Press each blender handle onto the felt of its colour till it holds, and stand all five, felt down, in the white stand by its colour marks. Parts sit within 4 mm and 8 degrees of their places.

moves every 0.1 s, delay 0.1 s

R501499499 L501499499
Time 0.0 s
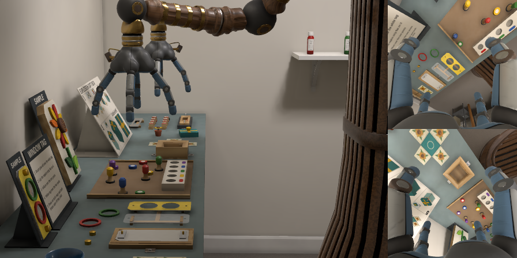C511 R468574819500600500500500400196t500390679i609500679m500609679r391500679e569509848 L459570675500600500500500600195t500610679i610500679m500390679r390500679e552506721

R501500499500504500500t500506500i494500500m500494500r506500500
R501501498500510500500t500512500i489500500m500489500r511500500
R502501498500510500500t500511500i489500500m500489500r511500500
R501500499500505501500t500508500i489500500m500489500r511500500
Rt500505500i489500500m500489500r511500500
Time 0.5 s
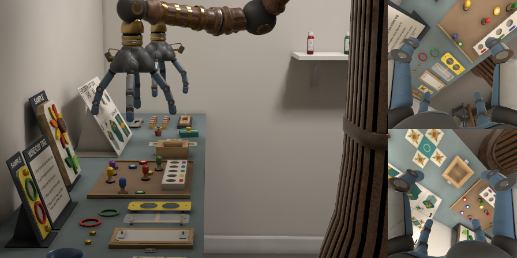C511 R468575819500600500489500401173t500404679i596500679m500596679r404500679e569511846 L459570675500600500500500600195t500610679i610500679m500390679r390500679e552506721

Rt500505500i489500500m500489500r511500500
Rt500506500i489500500m500489500r511500500
Rt500507500i489500500m500489500r511500500
R502498499t500508500i489500500m500489500r511500500
R502497498t500508500i489500500m500489500r511500500
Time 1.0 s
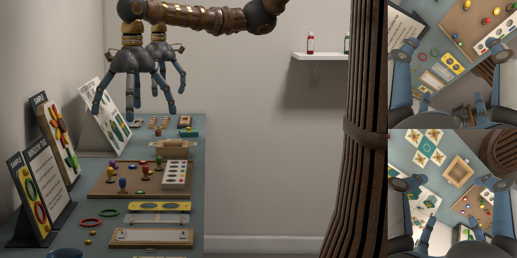C511 R468575819500600500489500401145t500414679i578500679m500578679r422500679e570511846 L459570675500600500500500600195t500610679i610500679m500390679r390500679e552506721

Rt500509500i489500500m500489500r511500500
R502499498t500509500i488500500m500488500r512500500
Rt500509500i488500500m500488500r512500500
Rt500509500i488500500m500488500r512500500
Rt500511500i488500500m500488500r512500500
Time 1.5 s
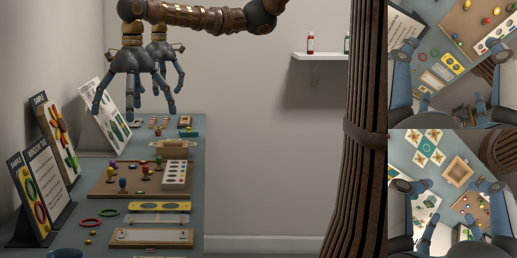C511 R469574819500600500489500401113t500429679i561500679m500561679r439500679e570511846 L459570675500600500500500600195t500610679i610500679m500390679r390500679e552506721

Rt500512500i487500500m500487500r513500500 B506504509
Rt500512500i487500500m500487500r513500500 B515511525
Rt500513500i487500500m500487500r513500500 B525519540
R496500493501500499500t500513499i487500499m500487499r513500499 B531524549
Rt500513499i488500499m500488499r512500499 B532525551
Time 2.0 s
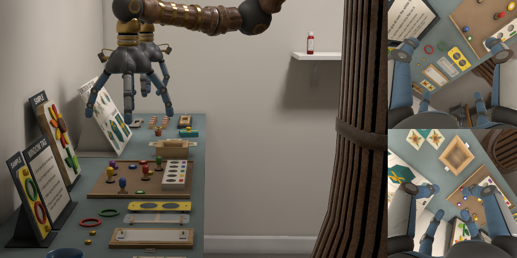C511 R449574794499600499499499400073t500449679i541500679m500541679r459500679e546511832 L455570650500600499489501599195t500610679i610500679m500390679r390500679e542506705

Rt500513500i494500500m500494500r506500500 B527522544
Rt500512500i495500500m500496500r504500500 B519515530
Rt500505500i499500500m500499500r501500500 B508506513
Rt500506497i487500495m500487495r513500495
Rt500502500i499500500m500499500r501500500
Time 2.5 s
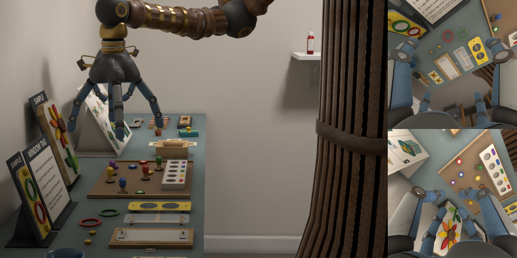C511 R434574769500600501509501400048t500464678i531500678m500531678r469500678e528511818 L454570626500600500479500598195t500610679i610500679m500390679r390500679e537506692

Rt500503500i496500499m500496499r504500499
Rt500510496i488500494m500488494r512500494
Rt500501500i504500501m500503501r497500501
Rt500498502m500507503r493500503
hold
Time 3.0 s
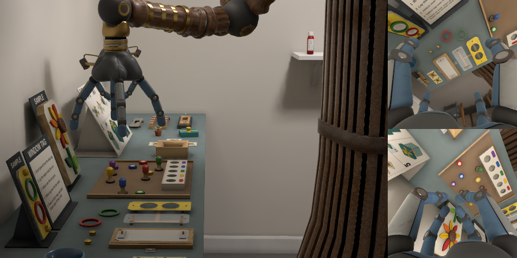C511 R433575770500600500509500400041t500468678i529500677m500529677r471500677e527511818 L453571627501600500479500598195t500610679i610500679m500390679r390500679e535506691

Ri504500502
hold
R502499500 L502499500
R500503495500502500500
R499507490500505500500
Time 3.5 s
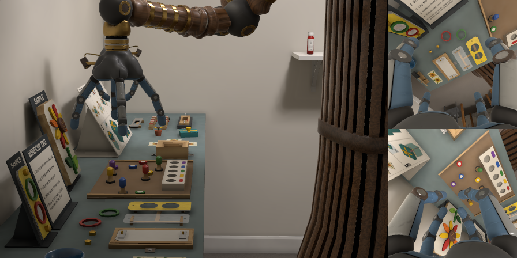C511 R434574771500600500508500400046t500467679i533500679m500532679r468500679e528511818 L454570628500600500480500598195t500610679i610500679m500390679r390500679e536506691

R500512486500509500500
R501516483501513500500
R501522481501516500500
R501525479500518501500
R501527478500518501500
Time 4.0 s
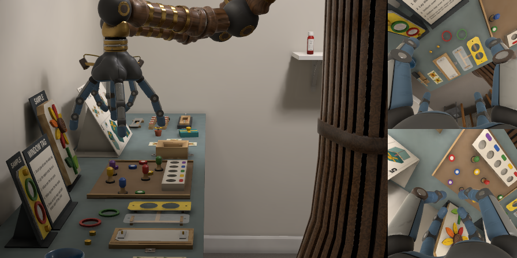C511 R434584762501600500485500401046t500467679i533500679m500532679r468500679e527516810 L453570627500600500480500598195t500610679i610500679m500390679r390500679e536506691

R500527478500518500500
R500528479500519500500
R500529480500519501500
R501530481500518501500
R501529484501518501500
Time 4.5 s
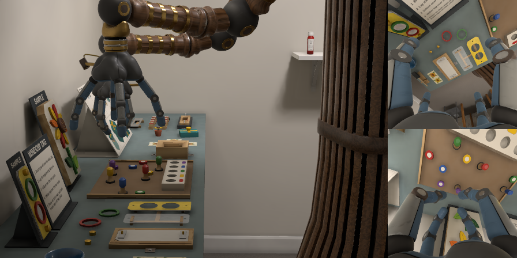C511 R433602750501600499448500414046t500467679i533500679m500532679r468500679e528524794 L453570627500600500480500598195t500610679i610500679m500390679r390500679e536506691

R501527487501516501500e496504485
R501523491500514501500
R501517495500511501500
R502512497500507501500
R502507498500504501500
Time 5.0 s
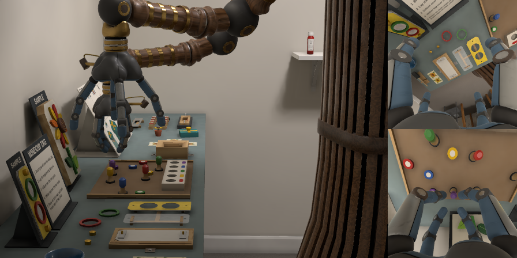C511 R433614746500600500429500429046t500467679i533500679m500532679r468500679e528527788 L453570627500600500480500598195t500610679i610500679m500390679r390500679e536506691

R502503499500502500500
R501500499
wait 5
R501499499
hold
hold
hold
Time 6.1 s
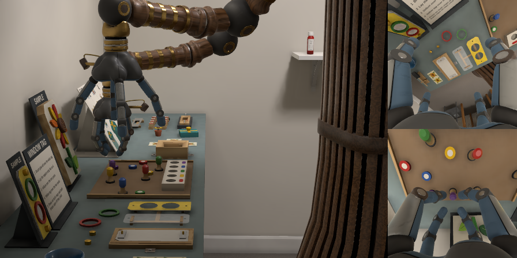C511 R433616745500600500428500431046t500467679i533500679m500532679r468500679e528527787 L453570627500600500480500598195t500610679i610500679m500390679r390500679e536506691

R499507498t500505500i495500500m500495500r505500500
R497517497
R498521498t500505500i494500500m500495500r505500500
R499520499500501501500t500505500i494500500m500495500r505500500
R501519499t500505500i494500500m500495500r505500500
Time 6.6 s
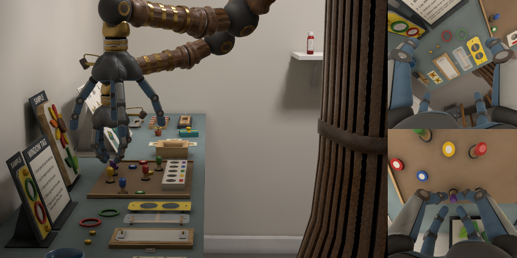C511 R432624745500600500428500431034t500473679i527500679m500527679r473500679e525526785 L453570627500600500480500598195t500610679i610500679m500390679r390500679e536506691

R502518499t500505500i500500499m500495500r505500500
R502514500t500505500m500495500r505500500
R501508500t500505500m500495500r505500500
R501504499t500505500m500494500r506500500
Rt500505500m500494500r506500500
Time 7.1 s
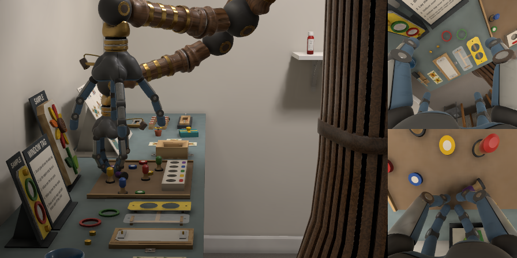C511 R432631745500600500427500431018t500482679i526500678m500519679r481500679e524526783 L453570627500600500480500598195t500610679i610500679m500390679r390500679e536506691

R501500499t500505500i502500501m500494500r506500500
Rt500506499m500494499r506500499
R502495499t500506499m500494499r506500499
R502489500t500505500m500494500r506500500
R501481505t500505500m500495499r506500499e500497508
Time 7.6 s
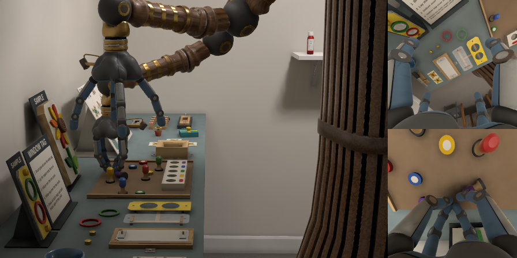C511 R432630745500600500427499431003t500489679i527500679m500512680r488500680e524527783 L453570627500600500480500598195t500610679i610500679m500390679r390500679e536506691

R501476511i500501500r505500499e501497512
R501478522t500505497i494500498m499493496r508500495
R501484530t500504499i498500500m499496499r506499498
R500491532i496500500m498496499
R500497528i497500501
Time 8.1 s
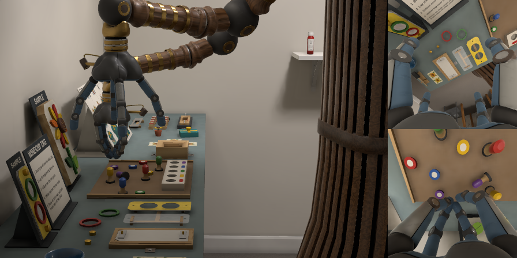C511 R431620757499600500427499431000t500491681i524500678m502510680r488501681e528526790 L453570627500600500480500598195t500610679i610500679m500390679r390500679e536506691

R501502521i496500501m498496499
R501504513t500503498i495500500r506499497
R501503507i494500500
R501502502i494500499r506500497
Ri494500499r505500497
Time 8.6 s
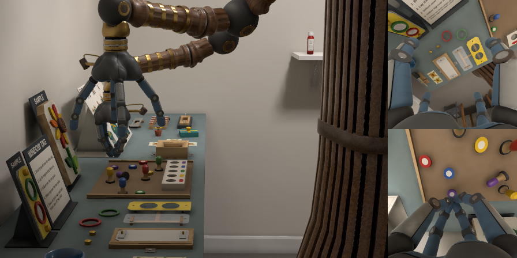C511 R431622764500600500427500431000t500491680i517500679m502509681r488501682e529526792 L453570627500600500480500598195t500610679i610500679m500390679r390500679e536506691

Ri494500499
Rm499497498
Ri494500499
R502498500t500498498i495500499m499501498r501500497
R502494500t500492499i501500499m499507499r495499498
R501488499t500488499i507501499m500512499r490499498
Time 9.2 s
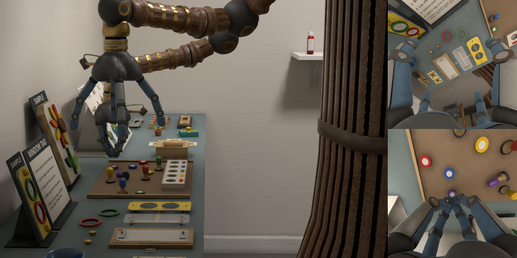C511 R431622764500600500427500431005t500488679i514499680m501512679r486501680e529526792 L453570627500600500480500598195t500610679i610500679m500390679r390500679e536506691

R501481498t500483501i513501499m500516499r486500499e497496506
R501477496500498500500t500483500i517500500m500518500r483500500
R502481483500493500500
R503489469500487500500t500495499
R502495462500484499500m499503500r498500500
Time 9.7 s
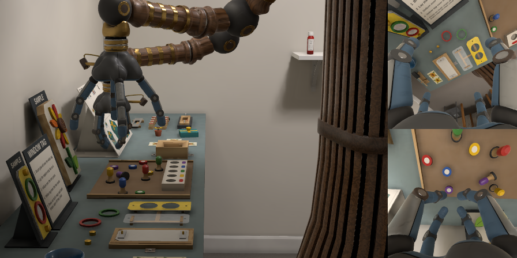C511 R431613757499600500435499424046t500467679i531500679m501532679r468500679e529525793 L453570627500600500480500598195t500610679i610500679m500390679r390500679e536506691

R502498461500484499500t500501500
R503500462500484500500
R503500462500484501500e484495492
R502501462500484500500e481493491
R502503463500485500500e481494488
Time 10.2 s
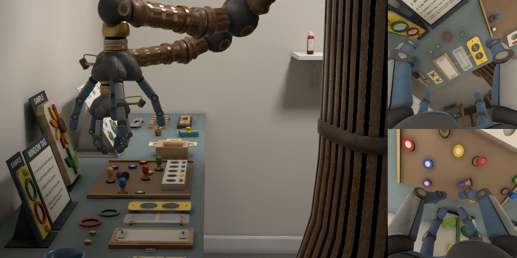C511 R432613736500600500462500408046t500468679i532500679m500533679r467500679e521523788 L453570627500600500480500598195t500610679i610500679m500390679r390500679e536506691

R503505467500487500500e484495488
R503505473499489500500
R502505481499492500500
R501506488500495500500
R501505494500497501500
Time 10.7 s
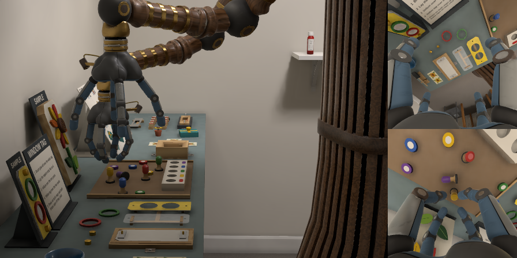C511 R433617723501600501480501402046t500468679i532500679m500533679r467500679e515522783 L453570627500600500480500598195t500610679i610500679m500390679r390500679e536506691

R502502498
R502501499
hold
hold
hold
R501506499t500505500i495500500m500496500r505500500
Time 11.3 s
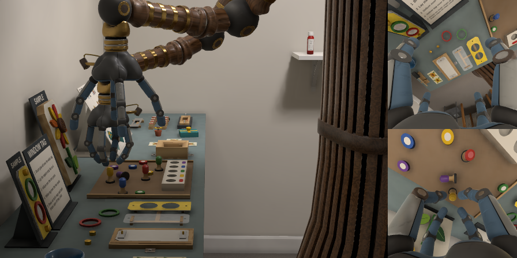C511 R433618723500600500481500402046t500468679i532500679m500533679r467500679e516522782 L453570627500600500480500598195t500610679i610500679m500390679r390500679e536506691

R502514499
R502520499t500505500i494500500m500495500r505500500
R501521500500500500500m500495500r504500500
R501518500t500503498i494500497m500495498r505500498
R501514499t500501500i499500500m500498500r501500500
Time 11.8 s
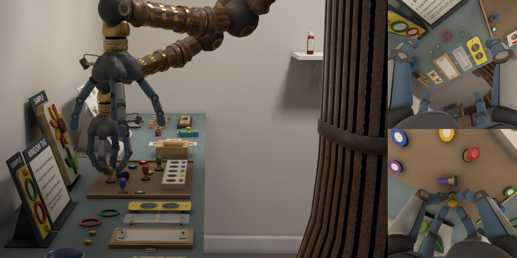C511 R433626723500600500481500402035t500474679i526500679m500528679r473500679e515522779 L453570627500600500480500598195t500610679i610500679m500390679r390500679e536506691

R502508499
R502503499i502500501
hold
hold
R501499500
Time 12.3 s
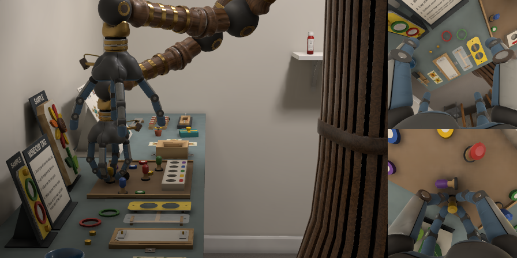C511 R433631723500600500481500402032t500474679i526500679m500526679r474500679e514522777 L453570627500600500480500598195t500610679i610500679m500390679r390500679e536506691

hold
Rt500503500i497500500m500497500r503500500
R502499499t500505500i495500500m500495500r505500500
Rt500505500i495500500m500495500
R502500500t500505500i495500500m500495500r505500500
R501500500t500505500i495500500m500495500r505500500
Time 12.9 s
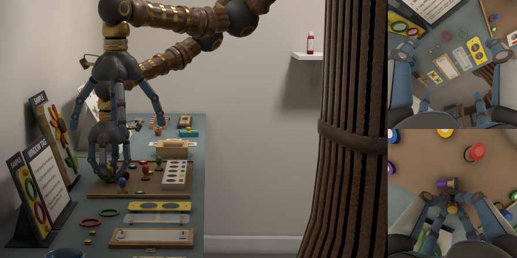C511 R433631723500600500481500402021t500480679i521500679m500521679r479500679e514523777 L453570627500600500480500598195t500610679i610500679m500390679r390500679e536506691

R501500499t500505500i495500500m500495500r505500500
Rt500505500i494500500m500494500r506500500
R501496500t500505500i494500500m500494500r506500500
R502491500500501500500t500501499i499500499m500499499r506500499
R504485501500502500500t500503498i495500497m500495497r504500498
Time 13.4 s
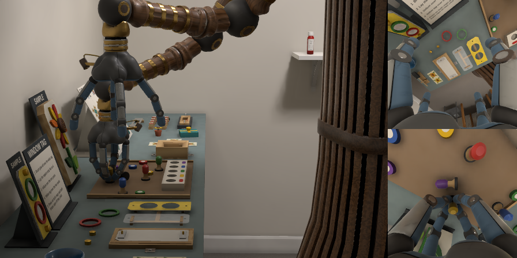C511 R433630723500600500480500402011t500485680i516500680m500516680r485500680e515523778 L453570627500600500480500598195t500610679i610500679m500390679r390500679e536506691

R506482503500503500500t500508495i488500493m500488493r510500493e504500509
R512482507500508500500t500512494i483500491m500483491r515500491e511503511
R518483512500512500500t500513493i480500489m500480489r518500489
R522486514500515500500
R523490515500516499500
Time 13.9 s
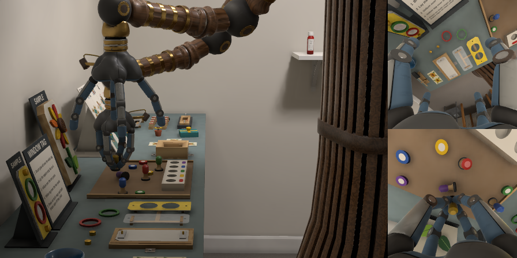C511 R440621728500600500463499407008t500487679i514500679m500515679r486500679e526527784 L453570627500600500480500598195t500610679i610500679m500390679r390500679e536506691

R524493516500517499500
R524495517501517499500
R525497517501517499500
R525499517501517499500e532511494
R524500516501517500500e529509496
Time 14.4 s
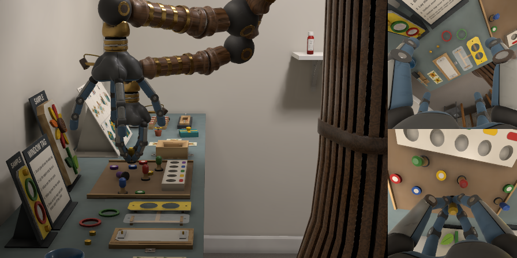C511 R452619738500600499436499424008t500487679i514500679m500514679r486500679e546535783 L453570627500600500480500598195t500610679i610500679m500390679r390500679e536506691

R523501516501516500500e523504504
R522503515501515499500e518502506
R519505513500513499500
R514506508500509499500
R509504505501505499500
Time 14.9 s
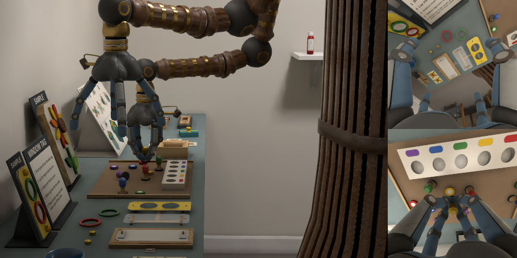C511 R462621746500600499418499443008t500487679i514500679m500514679r486500679e558537784 L453570627500600500480500598195t500610679i610500679m500390679r390500679e536506691

R506503502501503499500
R503502501
R502501500
hold
hold
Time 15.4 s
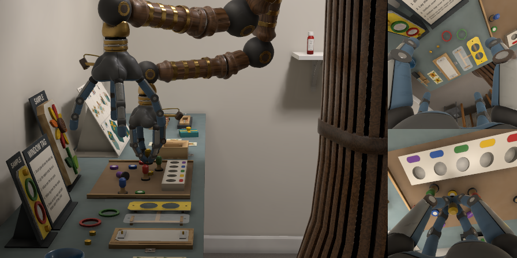C511 R463623746501600500417501445008t500487679i514500679m500514679r486500679e559537784 L453570627500600500480500598195t500610679i610500679m500390679r390500679e536506691

R502505500499500501500
R502511500498500502500
R502512500499500502500
R502511499e497498505
R502509499e493497509
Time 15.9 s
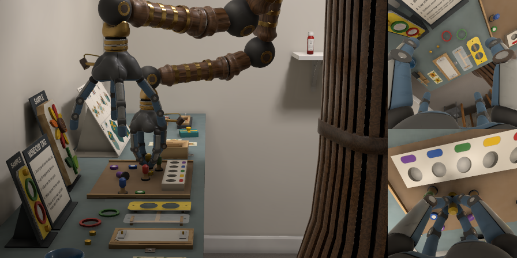C511 R463627746499600498417498445008t500487679i514500679m500514679r486500679e560537784 L453570627500600500480500598195t500610679i610500679m500390679r390500679e536506691

R502508500e493497508
R501506499
R501505500m502481489
hold
hold
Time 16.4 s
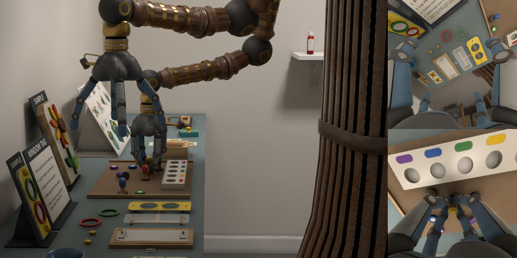C511 R463630746499600498417498445008t500487679i514500679m500514679r486500679e558536788 L454570627500600500480500598195t500610679i610500679m500390679r390500679e536506691

hold
hold
R502499500m500481489
R502492499
R504481496500499500500
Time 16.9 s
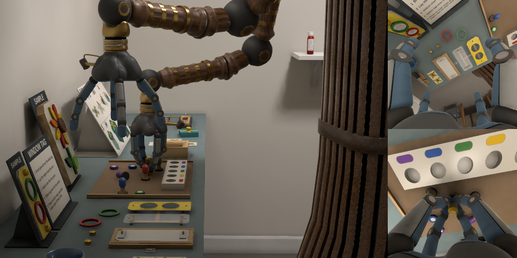C511 R463629746499600498417498445008t500487679i514500679m500514679r486500679e558536788 L453570627500600500480500598195t500610679i610500679m500390679r390500679e536506691

R508472491500498500500e499494516
R516472481500496501500e496490524
R524477472500494500500e491488526
R528485466500494499500e492492516
R528493464500493499500e497499503
